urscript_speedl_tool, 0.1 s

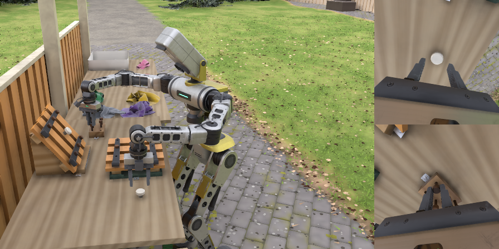R -519 738 1861, 0 100 0, -93 0 37, 18. L -182 750 1257, 0 100 0, 99 0 15, 55. Base. Camera 818, 0 37 93, 100 -1 0

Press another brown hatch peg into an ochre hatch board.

speedl(in_tool([0.000, 0.000, -0.100, 0.00, 0.00, 0.00]), a=5) # right
rq_move(254) # right
speedl(in_tool([0.000, 0.000, 0.000, 0.00, 0.00, 0.00]), a=5) # left
rq_move(127) # left
set_base([0.000, 0.000, 0.00])
